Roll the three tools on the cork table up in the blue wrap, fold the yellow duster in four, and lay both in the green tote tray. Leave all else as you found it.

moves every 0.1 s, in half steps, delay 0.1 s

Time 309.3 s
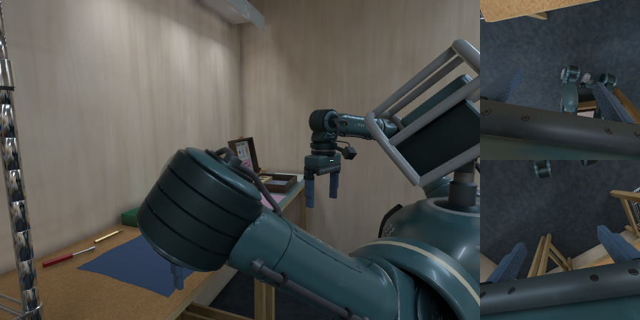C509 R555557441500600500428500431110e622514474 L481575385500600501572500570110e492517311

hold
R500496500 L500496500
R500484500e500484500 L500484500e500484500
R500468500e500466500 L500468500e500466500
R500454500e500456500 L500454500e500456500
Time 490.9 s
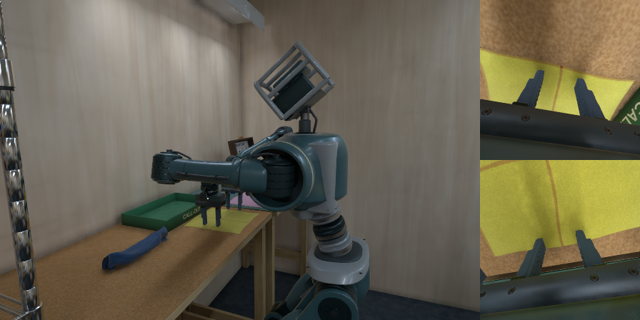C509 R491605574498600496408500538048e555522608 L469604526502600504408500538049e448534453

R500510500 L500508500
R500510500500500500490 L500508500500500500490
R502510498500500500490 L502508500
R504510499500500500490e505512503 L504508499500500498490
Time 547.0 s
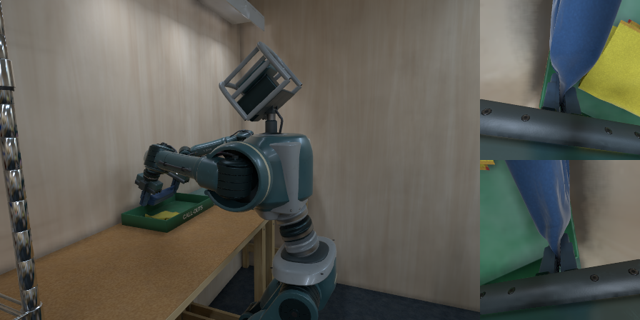C509 R412592603464592516415460536004e506526600 L391592557463592516584540464004e436530478

R498538502 L496536501502500502500
R500530502 L498530502
R500524500 L498524500
R500514500 L498514500
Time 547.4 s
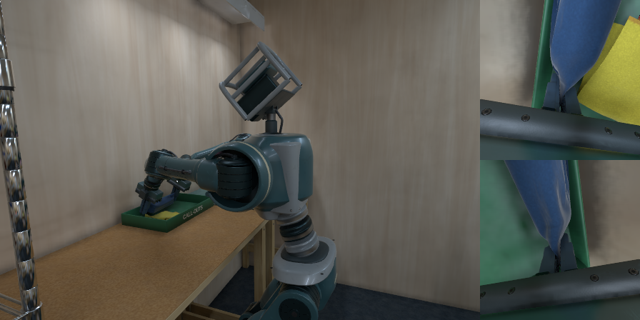C509 R412601603461591517417458536004e506530600 L390600557462591517584542464004e436535479

hold
hold
R500498500
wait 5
R500502500 L500502500
R500504500 L500504500
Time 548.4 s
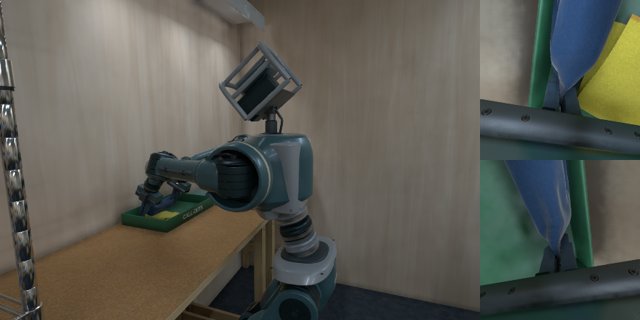C509 R412603603461591517417458536004e505531600 L390602557462591517584542464004e436536479

R500506502 L498506500
R500506502 L498506500
hold
L500502500
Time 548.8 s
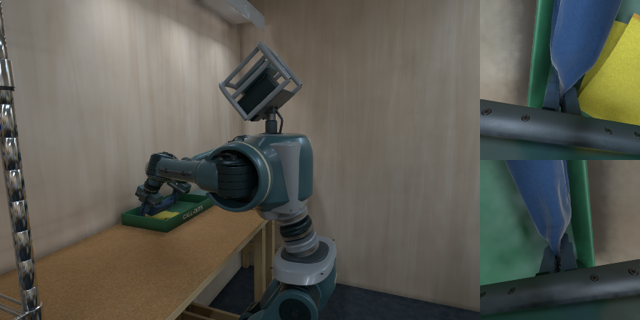C509 R412604603461591517417458536004e505531600 L390603557462591517584542464004e436537479

R500500500
hold
R500500500500500500518 L500500500500500502517
R500496500 L500498500
R502492500500500500518 L502494498500500500517
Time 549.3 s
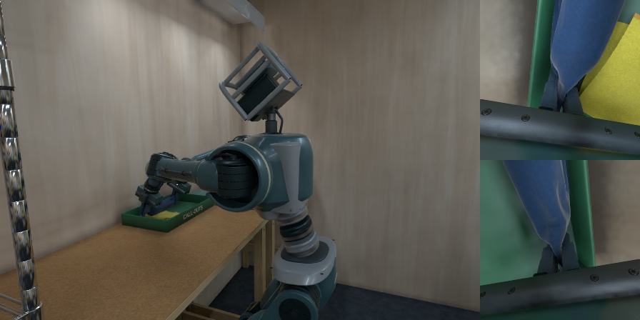C509 R412604603461591517417458536012e505531600 L389603557461590517583543464013e436537479

R505486497 L509490498
R507480495 L509482496500502500505
R514466493 L513464495
R520454492500500500507 L520452492500500500506
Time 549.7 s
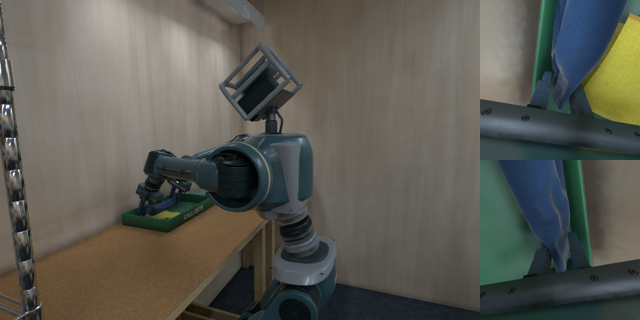C509 R413600603461591517417458536026e506530601 L391600557461591517583542464027e435535478

R525444487498500498500 L525444487498500498500
R530442482497500493516e523462505 L532444482497500493516
R541440472495500487500 L540438474495500487500e491448476
R551436464492500482524 L550434466492500482523
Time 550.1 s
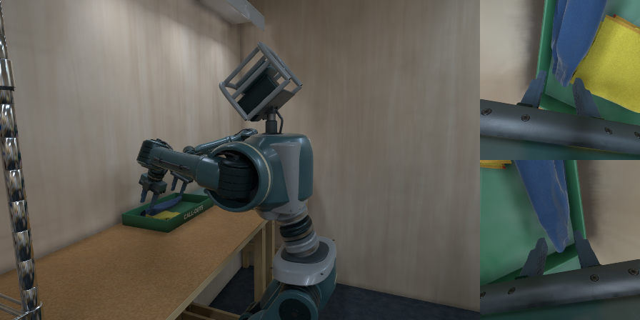C509 R419589600464592516416461537046e511524602 L397588553464592516584539463046e432526473

R555432461490500479500 L557432461490500479500
R555436463490500479512 L555436463490500478512
R541452472491500484500 L538452473493500484500
R522472482494500489500 L524472485496500491500
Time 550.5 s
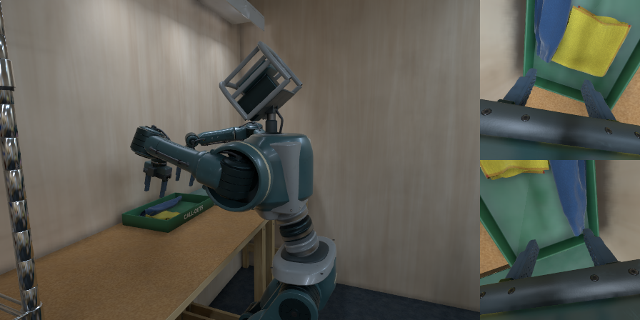C509 R431575592477597510411475539070e516516603 L408574546478597510589524461070e431515467

R510490492 L510490492497500495500
L502496498
R500500500
hold
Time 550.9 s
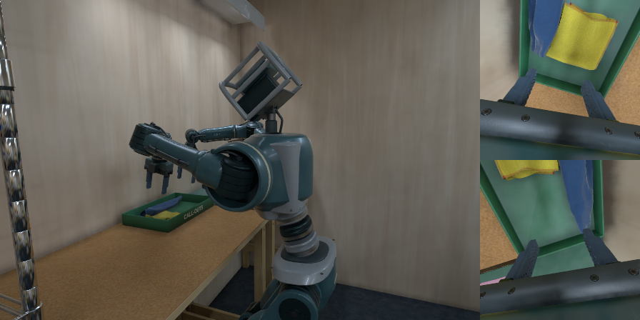C509 R433572590481598508410479539070e517514603 L410572544481598508590521461070e431513465

hold
hold
hold
hold
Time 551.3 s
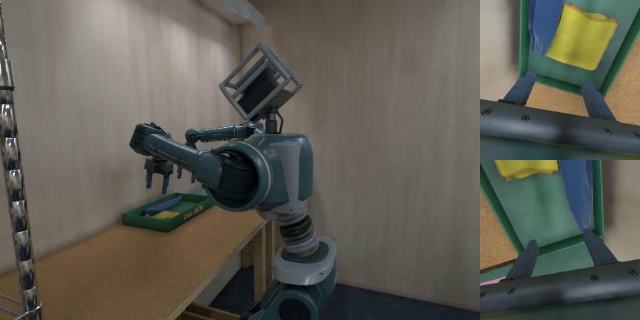C509 R433572590481598508410479539070e517514603 L410572544481598508590521461070e431513465

hold
hold
hold
hold
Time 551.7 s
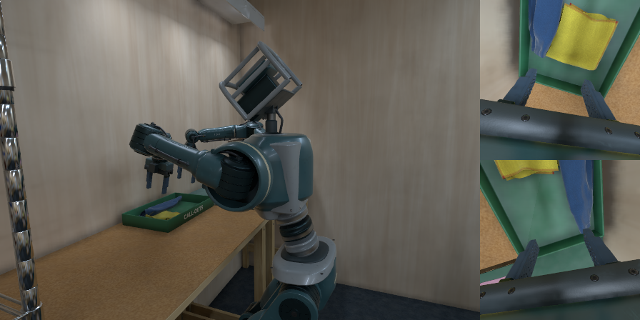C509 R433572590481598508410479539070e517514603 L410572544481598508590521461070e431513465

done
